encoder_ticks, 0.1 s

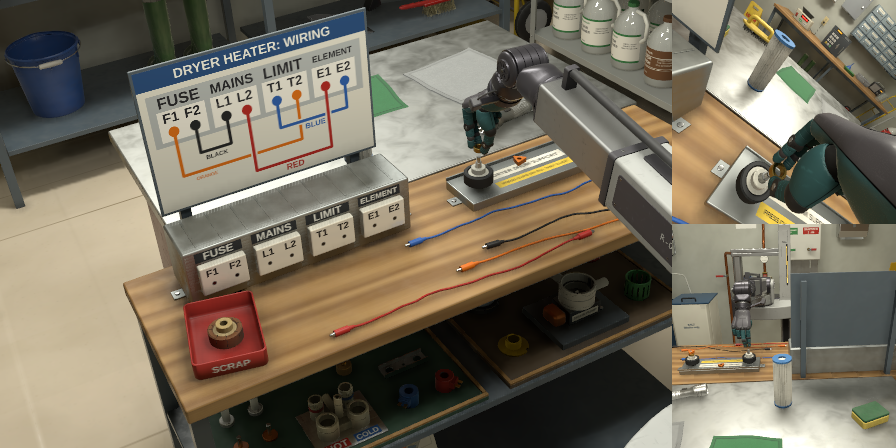R joints 3 99 180 2 -62 -3, 811 -16 114, 0 0 -100, 100 0 0, 16, tips 15 31 122, 24 61 123, 6 63 123, -8 28 65, -17 31 56. Torso joints 539. Base. Camera -479 804 1000, 77 -30 -57, -42 -90 -9
2081,3176,180,2075,1337,2009,16,15,31,122,24,61,123,6,63,123,-8,28,65,-17,31,56,539,0,0,2048

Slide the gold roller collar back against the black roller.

2080,3174,179,2076,1339,2009,1,16,42,119,23,57,122,6,58,121,-8,28,64,-16,31,57,539,0,0,2048
